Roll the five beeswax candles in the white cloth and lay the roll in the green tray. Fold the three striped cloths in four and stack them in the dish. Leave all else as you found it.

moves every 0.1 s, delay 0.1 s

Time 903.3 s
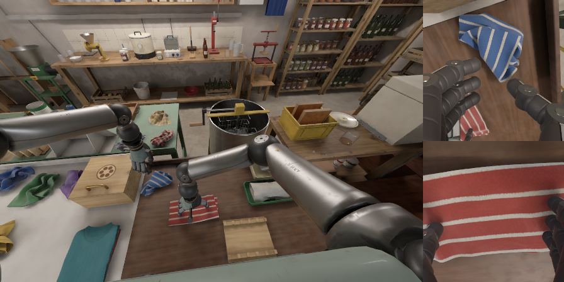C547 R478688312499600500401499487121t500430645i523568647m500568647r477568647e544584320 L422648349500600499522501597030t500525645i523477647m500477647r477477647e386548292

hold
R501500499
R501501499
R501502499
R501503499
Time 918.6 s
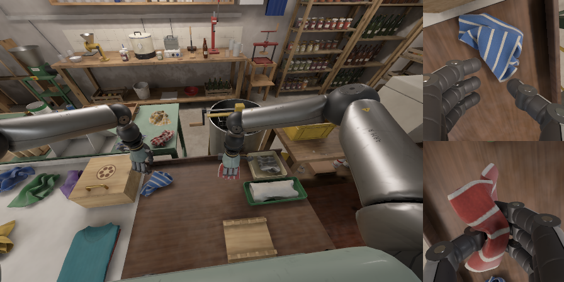C547 R524652347498600501504501400002t500493643i523506644m500512647r477506644e587545324 L421648349500600499522501597030t500525645i523477647m500477647r477477647e385548292

R518500511503484501500
R518500511503483502500
R518500510503484502500
R517499510503484502500
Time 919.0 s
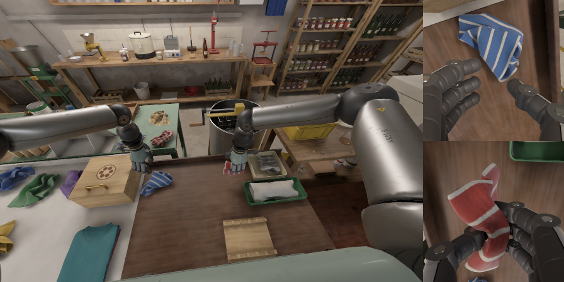C547 R531652353495600505528506404002t500493643i523506644m500512647r477505644e594544321 L421648349500600499522501597030t500525645i523477647m500477647r477477647e385548292

R518500511502484501500
R518500511502484501500
R518500511503484502500
R518500511503484502500e508495495
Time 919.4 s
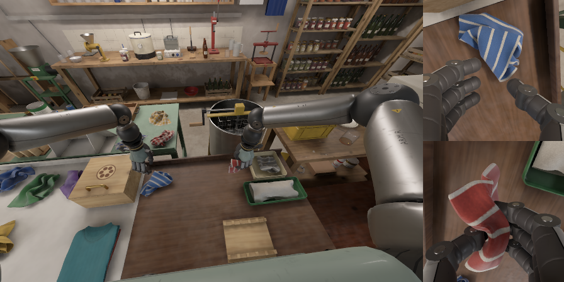C547 R539653358492599507551510414002t500493643i523506644m500512647r477505644e600543318 L421648349500600499522501597030t500525645i523477647m500477647r477477647e385548292

R518500511503484502500r500499500e508497495
R518499511503484501500e509503495
R517499511503484501500e510508495
R518500511503484502500e511508494
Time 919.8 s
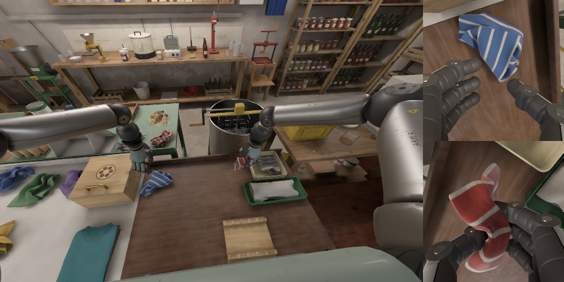C547 R546652364487599508570515430002t500493643i523506644m500512647r477505644e605543315 L421647349500600499522501597030t500525645i523477647m500477647r477477647e385548292

R518501510502484502500e509507495
R518500510502484502500e507505496
R518500511503484502500
R518502510503484503500
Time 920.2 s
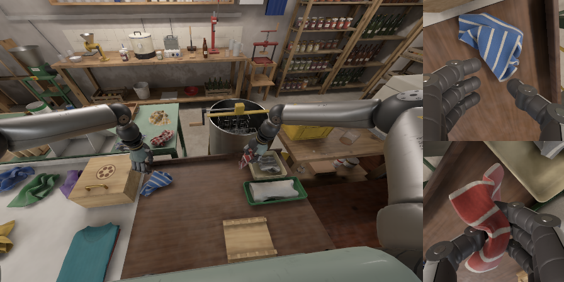C547 R554653369482598508584520449002t500493643i523506644m500512647r477505644e610545312 L421648349500600499522501597030t500525645i523477647m500477647r477477647e385548292

R518504510503484505500e508512495
R519506509503485507500e511515494
R519508507502487509500
R519509507501487510500
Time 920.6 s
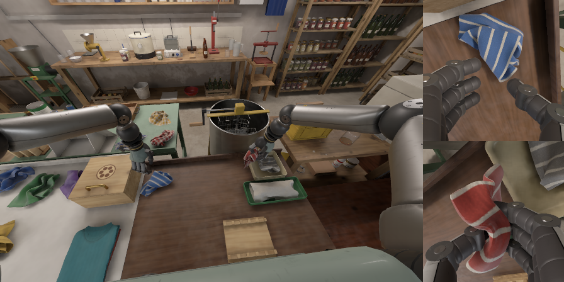C547 R562656374472596507591529471002t500493643i523506644m500512647r477505644e614550309 L421648349500600499522501597030t500525645i523477647m500477647r477477647e385548292

R518510506502487510500
R517509507502487510500
R518509507502487510500
R518509507502487511500
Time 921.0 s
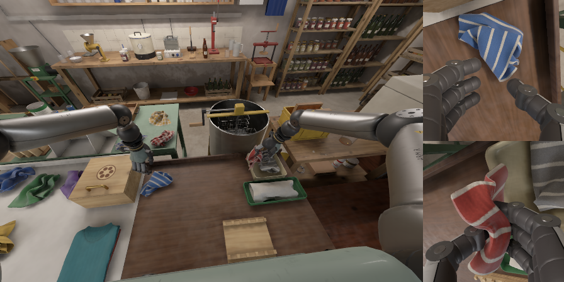C547 R570661378456590502589544490002t500493643i523506644m500512647r477505644e613555310 L421648349500600499522501597030t500525645i523477647m500477647r477477647e385548292

R516509506502489510500
R515507506502490508500
R511505504501491507500
R507503502501493505500
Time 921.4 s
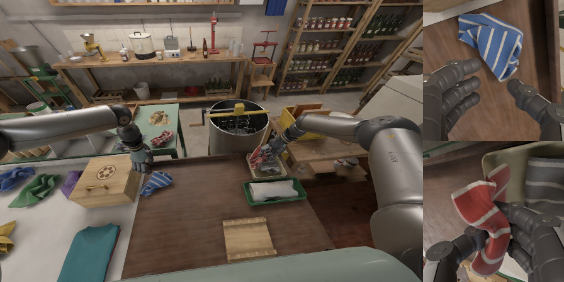C547 R577665381444583495583556506002t500493643i523506644m500512647r477505644e606563314 L421648349500600499523501597030t500525645i523477647m500477647r477477647e385548292

R504501501501496503500
R502500499
hold
hold
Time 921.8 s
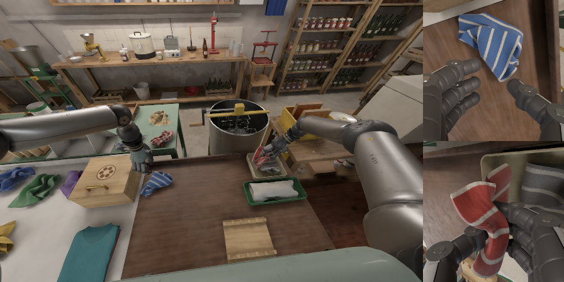C547 R578666381441580493580560510002t500493643i523506644m500512647r477505644e604565315 L421648349500600499523501597030t500525645i523477647m500477647r477477647e385548292

hold
hold
hold
hold
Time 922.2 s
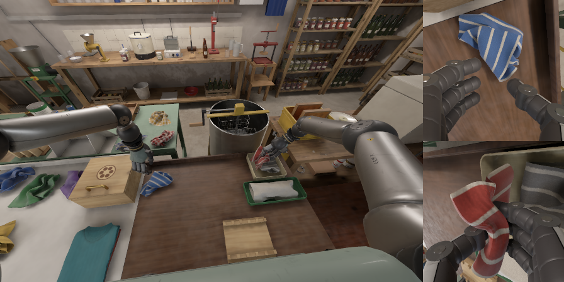C547 R578666381441580493580559510002t500493643i523506644m500512647r477505644e604565315 L421648349500600499522501597030t500525645i523477647m500477647r477477647e385548292

R498498498
hold
R498498498
hold
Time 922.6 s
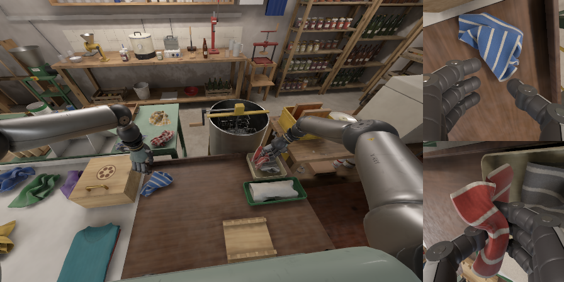C547 R578666381441580493580559510002t500493643i523506644m500512647r477505644e604565315 L421648349500600499522501597030t500525645i523477647m500477647r477477647e385548292

hold
hold
hold
hold
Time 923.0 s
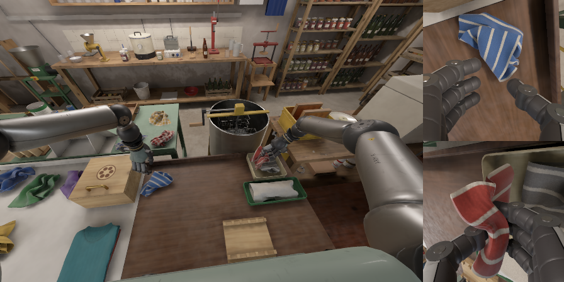C547 R578666381441580493580559510002t500493643i523506644m500512647r477505644e604565315 L421648349500600499522501597030t500525645i523477647m500477647r477477647e385548292

hold
hold
R500500498
R501501498
R502503498
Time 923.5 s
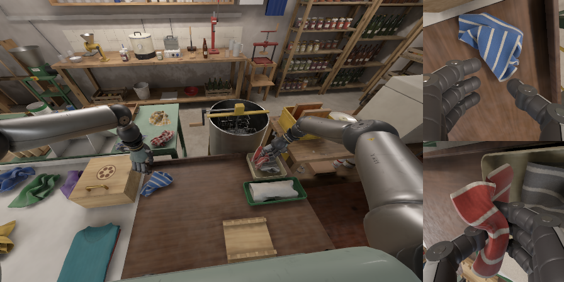C547 R578666381441580493580559510002t500493643i523506644m500512647r477505644e604565315 L421648349500600499522501597030t500525645i523477647m500477647r477477647e385548292

R502504499499500501500
R503505499
R503506498500500501500
R503506498
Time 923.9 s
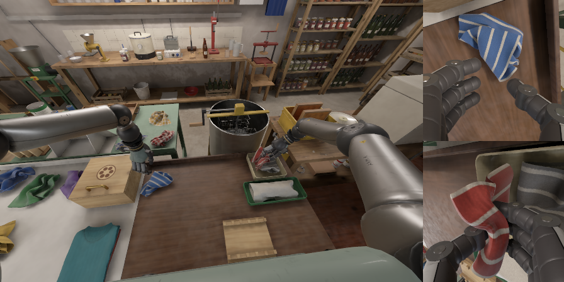C547 R580669381440580492579561509002t500493643i523506644m500512647r477505644e602569315 L421648349500600499522501597030t500525645i523477647m500477647r477477647e385548292

R504506499
R505505498
R505505498
R504505499501500499500
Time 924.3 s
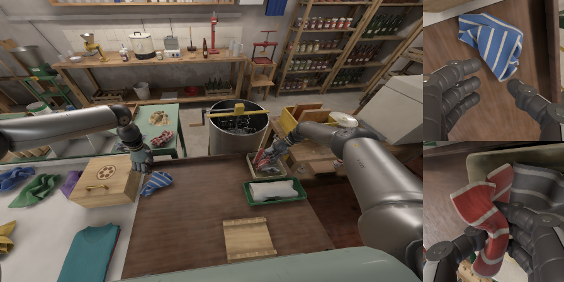C547 R582672381440579492579561509002t500493643i523506644m500512647r477505644e600573315 L421648349500600499523501597030t500525645i523477647m500477647r477477647e385548292

R504505499
R505504499500500499500
R505505498500500498500
R504505498
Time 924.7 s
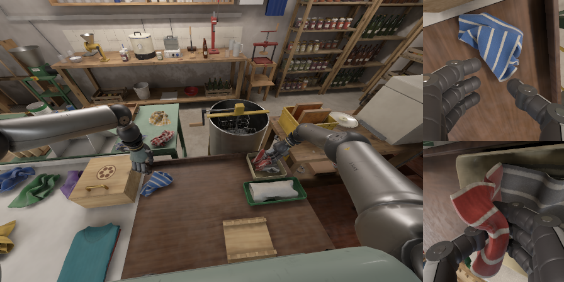C547 R584675382441581492580559510002t500493643i523506644m500512647r477505644e598576315 L421648349500600499522501597030t500525645i523477647m500477647r477477647e385548292

R504505499501500497500
R505505499501500495500
R505504498501500494500
R505504498501500494500
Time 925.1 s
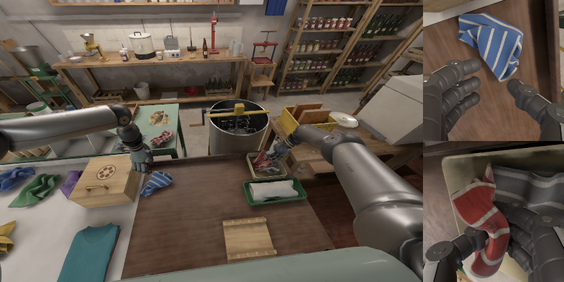C547 R587678382446584493584554510002t500493643i523506644m500512647r477505644e597577316 L421648349500600499522501597030t500525645i523477647m500477647r477477647e385548292

R505504498501500493500
R504504499501500493500
R504504499501501492500
R503504498501501491500
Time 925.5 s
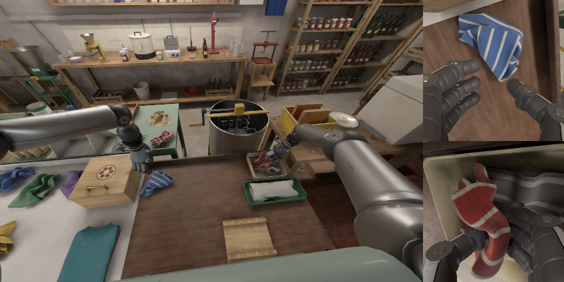C547 R589681382456590495589545510002t500493643i523506644m500512647r477505644e597575316 L421648349500600499522501597030t500525645i523477647m500477647r477477647e385548292

R502502498501500491500
R501502498501500492500
R500502499501500492500
R501501498501500492500
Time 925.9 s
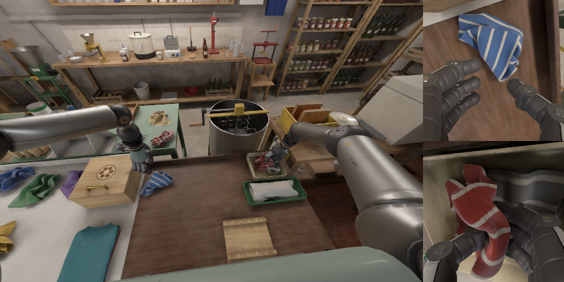C547 R590683383468595496594533511002t500493643i523506644m500512647r477505644e597571318 L421648349500600499522501597030t500525645i523477647m500477647r477477647e385548292

R500500498501500493500
R501500498501500495500
R500500498500499496500
hold
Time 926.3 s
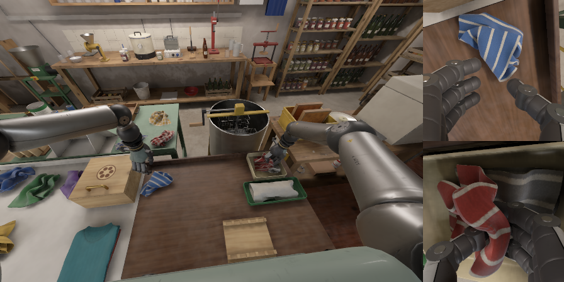C547 R591684382476597497596525512002t500493643i523506644m500512647r477505644e597568318 L421648349500600499523501597030t500525645i523477647m500477647r477477647e385548292

hold
hold
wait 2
R503501499501501498500t500507497i500499500m500491497e500506501 Le501505501
R506503500502501496500t500501500i500502501m500495498r500503501e500507501
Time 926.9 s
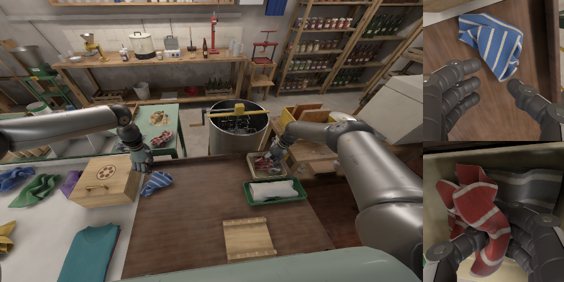C547 R591683382477597497596524512002t500493643i523506644m500512647r477505644e597568318 L421648349500600499523501597030t500525645i523477647m500477647r477477647e385549292

R506501500502500493500t500493502i500508502m500501499r500508502e497503502
R503497499501500491500i500506502m500500499r500507502e493499503
R501498498501500490500t500490502i500508502m500503500r500508502
R501497498501500490500t500495501i500502500m500501500r500503501
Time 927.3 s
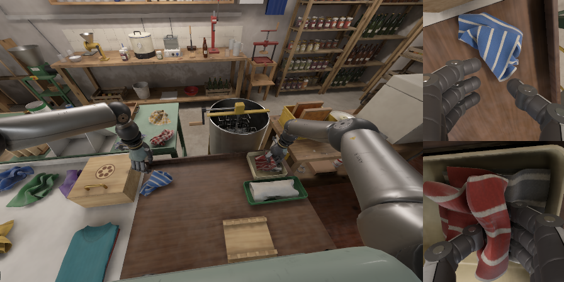C547 R593682383488599499599513511007t500488644i523511646m500512646r477511646e596566319 L421646349500600499522501597030t500525645i523477647m500477647r477477647e385547292

R502497499501500490500t500494500i500505500m500504500r500505500
R501497499501500490500t500498500i500501500m500501500r500502500e490502504
R500497499501500489500t500496500i500505500m500505500r500505500
R501497498501500490500t500498500i500502500m500502500r500502500e490504504
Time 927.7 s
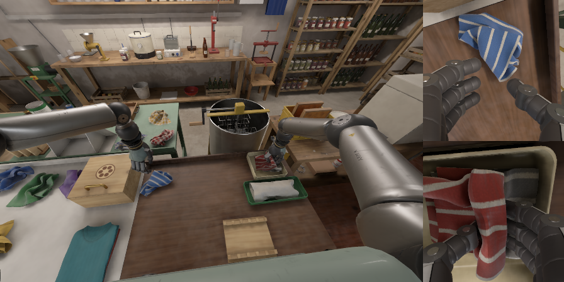C547 R594682383503600501599497512015t500483645i523515647m500515647r477515646e594564320 L421646349500600499522501597030t500525645i523477647m500477647r477477647e385547292

R502496499501500491500t500495500i500505500m500505500r500505500
R502497498501500492500t500498500i500502500m500501500r500501500
R501497499501500493500t500496500i500504500m500504500r500504500
R501497499501500494500t500498500i500502500m500502500r500502500
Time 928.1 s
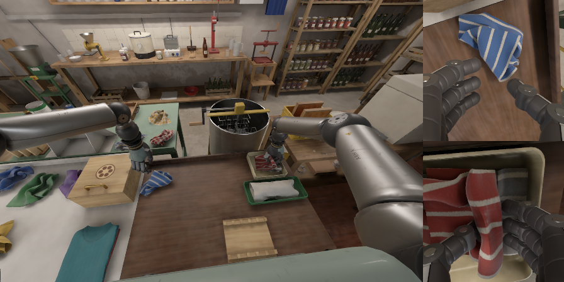C547 R595681383516599502598484512022t500480645i523519647m500519647r477519647e592564321 L421646349500600499523501597030t500525645i523477647m500477647r477477647e385547292

R502496499501500494500t500495500i500505500m500505500r500505500
R502496498501500493500t500498500i500501500m500502500r500501500
R501496499501500493500t500496500i500504500m500504500r500504500e490507503
R501496499501500493500t500498500i500501500m500501500r500501500e490508503
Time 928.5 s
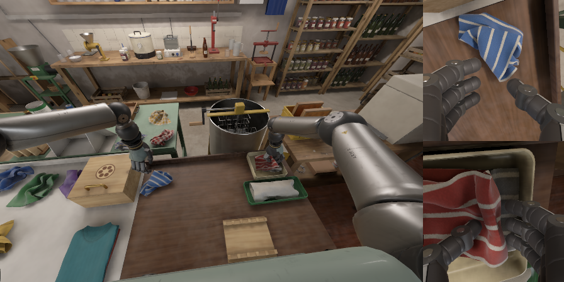C547 R596680383526597504596474511029t500476645i523522647m500522647r477522647e589564322 L421646349500600499522501597030t500525645i523477647m500477647r477477647e385547292

R502497498501500493500t500495500i500505500m500505500r500505500e489507504
R501497499501500494500t500499500i500501500m500501500r500501500
R501496499501500494500t500496500i500504500m500504500r500505500
R502496499500500495500t500499500i500501500m500501500r500501500
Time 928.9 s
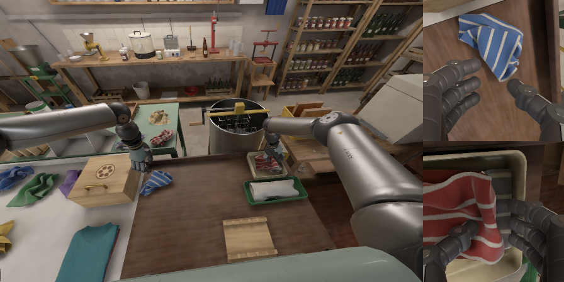C547 R597679383535594505593465511035t500473645i523525647m500525647r477525647e586565323 L421646349500600499522501597030t500525645i523477647m500477647r477477647e385547292

R502497499500500497500t500495500i500505500m500505500r500505500
R503498498t500499500i500501500m500501500r500501500
R503497498t500496500i500504500m500504500r500504500
R503497499t500499500i500501500m500501500r500501500
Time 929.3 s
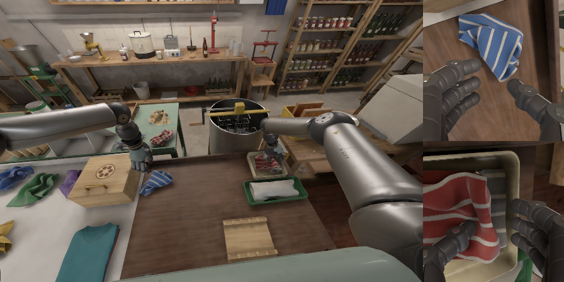C547 R598678383539592505591461511041t500470645i523528647m500528647r477528647e586565323 L421646349500600499522501597030t500525645i523477647m500477647r477477647e385547292

R503498499t500495500i500504500m500504500r500504500
R503498498t500499500i500501500m500501500r500501500
R503498498t500495500i500504500m500504500r500504500
R503497499t500493500i500507500m500507500r500507500
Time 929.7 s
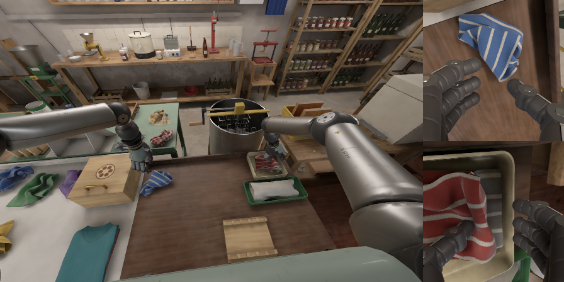C547 R599677383539592505592461511046t500468645i523531647m500531647r477531647e586564323 L421646349500600499522501597030t500525645i523477647m500477647r477477647e385547292

R502498499t500490500i500510500m500510500r500510500
Rt500488500i500512500m500512500r500512500
Rt500487500i500512500m500512500r500512500
Rt500488500i500511500m500511500r500511500
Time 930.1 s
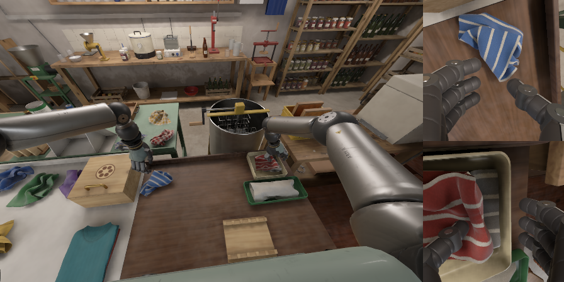C547 R600677384539592505592461511066t500458645i523541647m500541647r477541647e587564323 L421646349500600499522501597030t500525645i523477647m500477647r477477647e385547292

hold
hold
R500497498t500500499i500499500m500499500r500499500
R500494498500500501500t500501500
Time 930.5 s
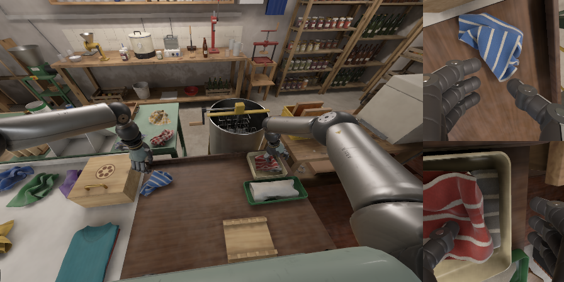C547 R600677384539592505592461511083t500449645i523550647m500550647r477550647e587564323 L421646349500600499522501597030t500525645i523477647m500477647r477477647e385547292

R500490499500500502500
R499488498499500502500t500502500i500500499
R497487498499500503500t500506500i500497500m500496500r500496500
R494487498500501505500t500509500i500493500m500493500r500493500
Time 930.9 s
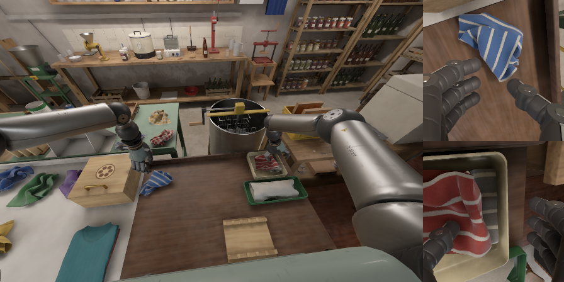C547 R600673383536593504592464511080t500450645i523548647m500548647r477548647e589560322 L421646349500600499523501597030t500525645i523477647m500477647r477477647e385547292

R492487498500501506500t500509500i500495500m500491500r500490500
R491487498499500506500t500502500i500495500m500496500r500495500
R491488499499500506500t500501500i500495500m500495500r500495500
R489490498499501506500t500502500r500498500
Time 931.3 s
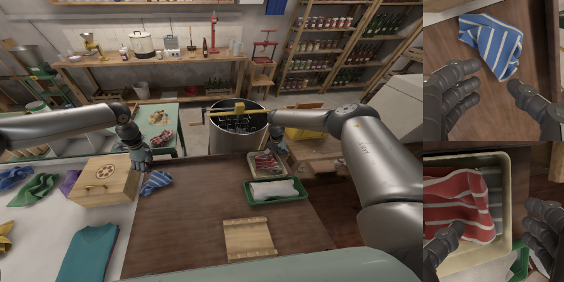C547 R596668384528596504595472511066t500458645i523542647m500541647r477540647e593556321 L421646349500600499522501597030t500525645i523477647m500477647r477477647e385547292

R489491498499501506500t500504500i500499500m500498500
R489490499500501506500t500501500i500499500
R488490498500501506500t500501500i500499500m500499500r500499500
R488491497499500506500t500501500
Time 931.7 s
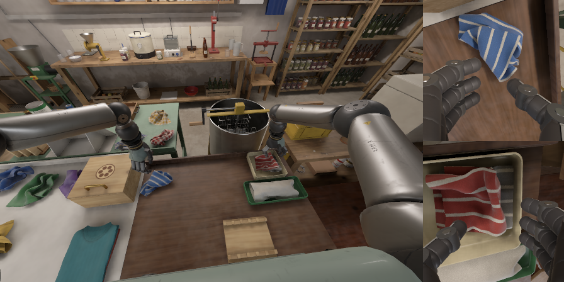C547 R591664383519598502598481510062t500459645i523540647m500538647r477539647e596553320 L421646349500600499522501597030t500525645i523477647m500477647r477477647e385547292

R489491498499500506500
R489491499499501506500
R488491498499501506500
R488491498500501507500
